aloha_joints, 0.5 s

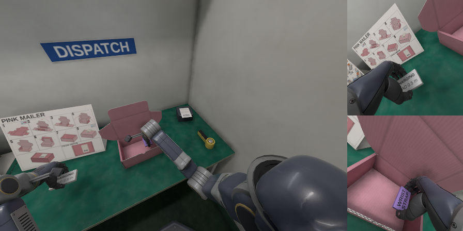R joints -2 33 -24 85 -2 -80 23, 575 -64 878, 1 -1 -100, 100 5 1, 64, tips 15 9 125, 21 88 126, 4 89 125, -12 83 122, -27 85 109. L joints 34 22 -14 110 16 -95 -10, 480 315 929, 2 0 -100, -100 -4 -2, 44, tips 15 -20 124, 21 -79 125, 4 -79 125, -13 -80 121, -27 -75 109. Torso joints 585. Base. Camera 111 -33 1455, 69 -31 -65, -41 -91 0
[0.595, 0.392, -0.246, 1.924, 0.276, -1.650, -0.182, 0.46, 0.015, -0.020, 0.124, 0.021, -0.079, 0.125, 0.004, -0.079, 0.125, -0.013, -0.080, 0.121, -0.027, -0.075, 0.109, -0.035, 0.568, -0.414, 1.482, -0.033, -1.397, 0.401, 0.67, 0.015, 0.009, 0.125, 0.021, 0.088, 0.126, 0.004, 0.089, 0.125, -0.012, 0.083, 0.122, -0.027, 0.085, 0.109, 0.585, 0.000, 0.000, 0.000]

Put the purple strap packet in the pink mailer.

[0.433, 0.442, -0.319, 1.888, 0.167, -1.632, 0.025, 0.31, 0.016, -0.039, 0.119, 0.020, -0.066, 0.124, 0.005, -0.073, 0.124, -0.013, -0.078, 0.121, -0.027, -0.074, 0.109, -0.031, 0.480, -0.422, 1.387, -0.069, -1.218, 0.421, 0.51, 0.015, 0.023, 0.124, 0.021, 0.079, 0.126, 0.004, 0.084, 0.125, -0.013, 0.083, 0.122, -0.027, 0.085, 0.109, 0.585, 0.000, 0.000, 0.000]
